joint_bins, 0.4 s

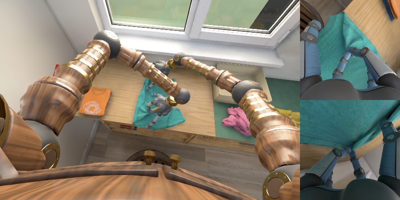R joints 22 58 -94 66 99 -47 -61, 741 110 878, 1 67 -74, 0 74 67, 0, tips 0 -9 181, 116 0 177, 1 8 183, -115 0 177. L joints 6 77 -124 102 76 -94 14, 458 63 883, 0 57 -82, 0 82 57, 0, tips 0 10 180, 116 0 177, 0 -9 178, -115 0 177. Torso joints 479. Base. Camera 103 9 1705, 46 7 -88, 15 -99 0

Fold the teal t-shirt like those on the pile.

129 128 128 129 128 128 128 0 128 128 128 128 128 128 128 128 128 128 128 128 125 127 129 125 129 127 127 0 128 128 128 128 128 128 128 128 128 128 128 128 128 128 128 128
